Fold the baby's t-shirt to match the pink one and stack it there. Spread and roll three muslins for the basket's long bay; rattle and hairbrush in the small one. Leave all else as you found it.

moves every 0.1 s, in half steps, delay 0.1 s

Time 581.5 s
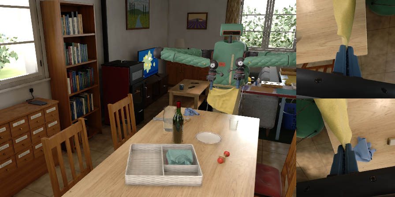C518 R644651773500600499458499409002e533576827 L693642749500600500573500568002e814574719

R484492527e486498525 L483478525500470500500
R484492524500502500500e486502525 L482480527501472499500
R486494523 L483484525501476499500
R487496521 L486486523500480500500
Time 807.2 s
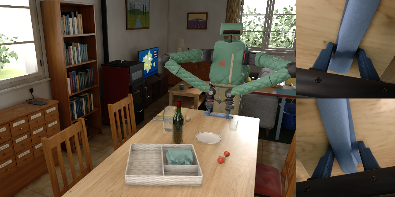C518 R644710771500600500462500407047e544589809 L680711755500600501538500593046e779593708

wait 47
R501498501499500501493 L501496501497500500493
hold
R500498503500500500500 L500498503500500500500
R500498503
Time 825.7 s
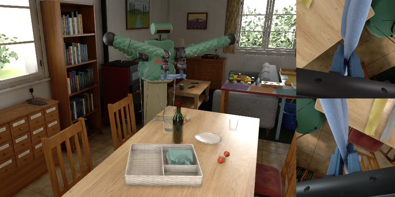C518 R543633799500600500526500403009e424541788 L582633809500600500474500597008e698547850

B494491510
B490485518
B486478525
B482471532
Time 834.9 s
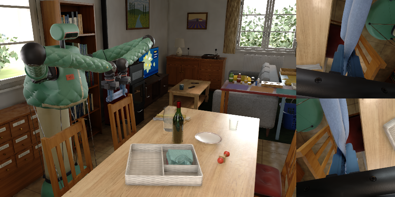C518 R443634640500600500591500459004e366544547 L460634676500600501409500541008e503548790

R550510425500490500500e489528486 L537512429499490499500e511512435
R552514422499490499500e494530486 L538516428499490499500e511516432
R555516419499490499500e500530489 L541516428499490499500e510520431
R554518421499490499500e506530492 L541518428499490499500e509522429
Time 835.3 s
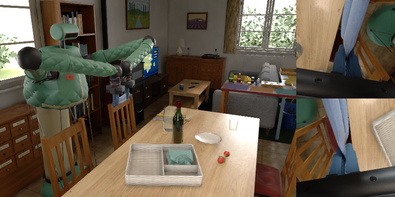C518 R454637624500600500594501466004e362549544 L468637662500600501406500534004e504549778

R552518425499490499500e508530494 L541520428500490500500e509524432
R554518426499490499500e514530497 L541520431499490499500e506526429
R552520428499490499500e520530500 L540522432499490499500e504528431
R551520429499492499500e524528501 L540522432499492499500e503530429
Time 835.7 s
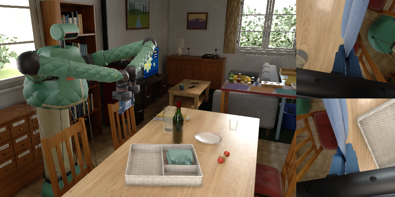C518 R466642607500600501596500473004e362554542 L477642645500600501404500527004e505552764

R551524429499492499500e528530503 L541522434499492499500e501532431
R552526431499492499500e533532504 L541524434499490499500e500536432
R552528431499492499500e535534507 L541528434499490499500e499540428
R551530432499492499500e538536507 L541530434499492499500e496540428
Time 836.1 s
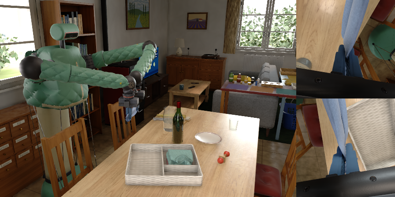C518 R479648589500600501598500480004e365559542 L487648628500600501402500520004e505556750

R550530434499492499500e541538510 L540534435499492499500e496544428
R551534435499492499500e545538511 L540536435499492499500e492546426
R550538436499492499500e548542514 L538538436500492500500e490550425
R550542436499492499500e552546516 L540540438499492499500e487554425
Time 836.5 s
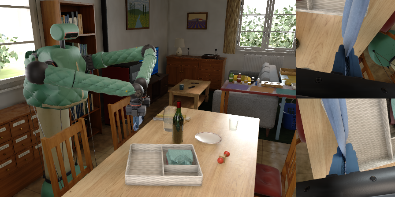C518 R489655576500600501599500485004e370565543 L495655615500600501401500515004e504563737

R550542436499492499500e555548518 L540544438499494499500e484556422
R548544438499494499500e558548521 L538546439499494499500
R548548438499494499500 L538550439499492499500
R548550438499494499500 L540552441499492499500
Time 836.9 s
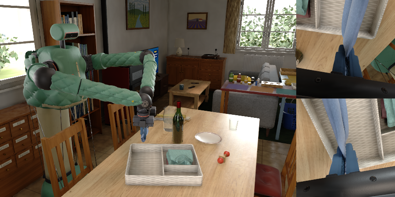C518 R501666559500600501600500491004e378572545 L504666599500600501400500509004e501572723

R545550441499494499500 L538550442499494499500
R541546448499494499500e564558533 L534548449499494499500e468568422
R537540455499494499500e562550537 L530542456e468562428
R528530466e555548533 L523532466499496499500e466556441
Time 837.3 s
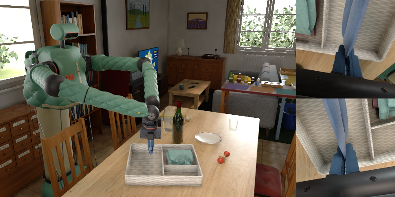C518 R511678546500600501600500496004e387582549 L513678586500600501400500504004e496583709

R521524476497498500500 L516526476e470550445
R514514483 L510516484
R506508492499498499500 L507508493
R503500497
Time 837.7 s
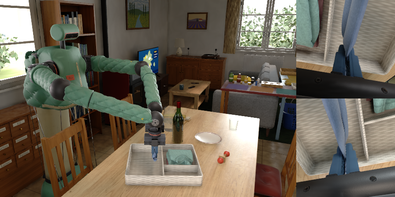C518 R515683541500600500600500497004e393588553 L516683581500600500400500503004e492589702

L500498503
L500498503500498500500
hold
hold
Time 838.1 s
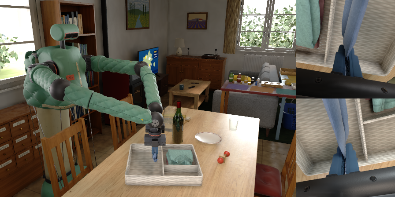C518 R515684541500600500600500498004e393588553 L516684581500600500400500503004e491590701

hold
L499494504
L501494504
hold
hold
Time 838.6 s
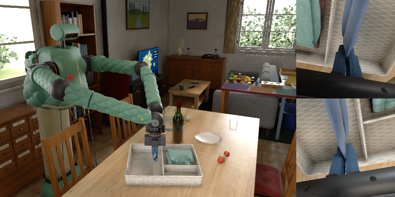C518 R515684541500600500600500498004e393588553 L517683581500600500400500502004e491590701

hold
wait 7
R496518501 L497518503
R496540501e530542521 L494542503
R496554501e533546524 L493554501
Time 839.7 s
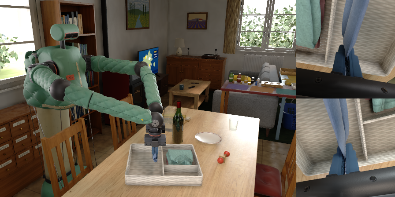C518 R515685541500600500600500498004e393589553 L517685581500600500400500502004e491591700

R497552500 L496550501
R494550500 L494550503
R493546501 L494548503
R493536501 L493538504
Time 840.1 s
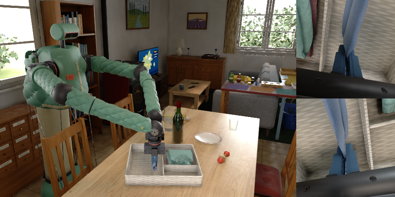C518 R515697540500600500600500498004e395595554 L516697580500600501400500502004e490598698

R493528501 L493528504
R492524503 L493524504e477534472
R493522501 L494522503e477536472
R496514501e528530523 L497514503e480536475
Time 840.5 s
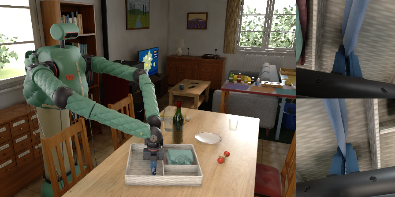C518 R514704540500600500600500498004e395600554 L514704580500600500400500502004e489603697

R500508503 L499510504
R503500503 L503502503
R500504503 L501502504
L500502503
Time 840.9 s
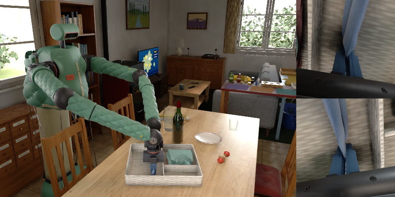C518 R513708540500600500600500498004e396601555 L514708580500600500400500502004e488605697

hold
hold
hold
hold
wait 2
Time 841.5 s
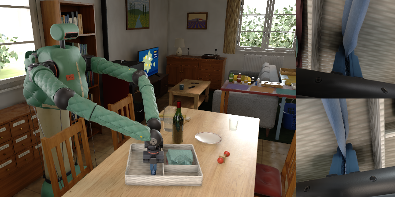C518 R513709540500600500600500498004e396602555 L514708580500600500400500503004e488605696

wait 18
R499498501500500500510 L499498504500500500510
R500498503500500500503 L499498504500500500503
R499498504500500500506 L499500504500500500506
R497496503
L499496504
